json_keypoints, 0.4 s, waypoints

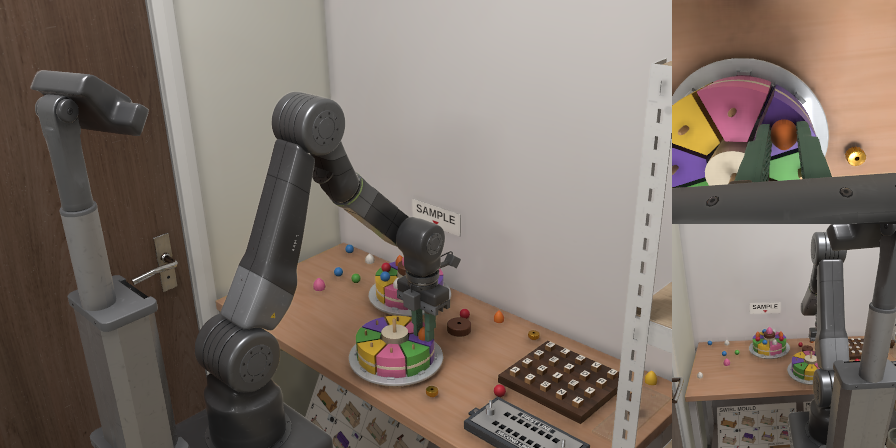R 491 -58 78, 0 0 -100, 0 -100 0, 22. Base. Camera -555 -1050 999, 58 70 -41, 75 -66 -7
{"arm": {"points": [490.5, -58.5, 198.0, 490.6, -37.1, 78.0, 490.6, -79.6, 78.0]}, "base": [0.0, 0.0, 0.000]}

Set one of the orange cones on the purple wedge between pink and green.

{"arm": {"points": [490.8, -58.5, 197.4, 490.4, -32.2, 77.4, 490.4, -84.7, 77.4]}}
